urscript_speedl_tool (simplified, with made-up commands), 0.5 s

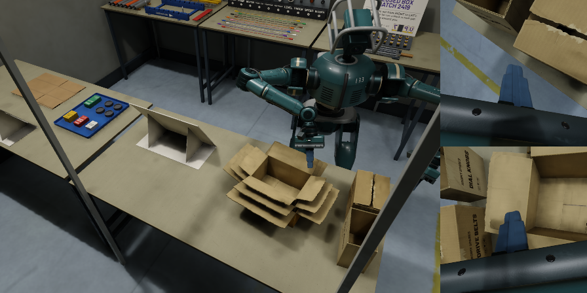R 330 933 854, 4 83 -56, -92 25 30, 0. L 658 937 707, -45 82 -35, 10 44 89, 0. Base. Camera 1170, -3 69 72, 100 4 0

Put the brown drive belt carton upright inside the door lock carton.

right: speedl(in_tool([-0.056, -0.148, 0.051, -0.01, 0.16, -0.12]), a=5)
right: rq_move(254)
left: speedl(in_tool([-0.014, 0.045, 0.002, 0.14, -0.05, 1.47]), a=5)
left: rq_move(255)
set_base([0.000, 0.000, 0.000])
